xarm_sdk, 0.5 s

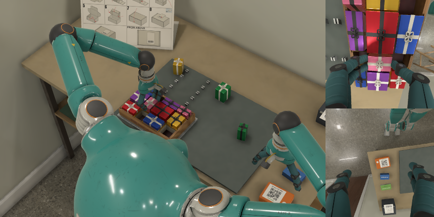R 301 -251 279, 0 0 -100, 0 100 0, 126, tips 0 -75 146, 12 74 147, -12 74 147. L 351 361 80, 1 1 -100, -100 -9 -1, 48, tips 0 33 145, 12 -33 146, -12 -33 146. Base. Camera -485 -653 1620, 42 48 -77, 70 -72 -6
right.set_servo_cartesian([300.5, -251.1, 279.4, 179.8, -0.2, 179.9])
right.set_gripper_position(850)
right.move_thumb(0.0, -74.9, 145.6)
right.move_index(11.5, 73.7, 146.7)
right.move_middle(-11.5, 73.7, 146.7)
left.set_servo_cartesian([351.0, 361.2, 80.2, -179.3, 0.7, -85.0])
left.set_gripper_position(325)
left.move_thumb(0.0, 32.7, 145.1)
left.move_index(11.5, -32.6, 146.0)
left.move_middle(-11.5, -32.6, 146.4)
base.move(0.0, 0.0, 0.0)

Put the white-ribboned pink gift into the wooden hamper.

right.set_servo_cartesian([300.8, -251.2, 279.4, 179.8, -0.2, 179.9])
right.move_index(11.5, 73.6, 146.8)
right.move_middle(-11.5, 73.6, 146.8)
left.set_servo_cartesian([351.9, 361.2, 71.4, -179.0, 0.2, -85.0])
left.set_gripper_position(227)
left.move_thumb(0.0, 22.7, 143.1)
left.move_index(11.5, -24.6, 145.0)
left.move_middle(-11.5, -24.6, 145.4)
base.move(-0.1, -0.1, 0.0)
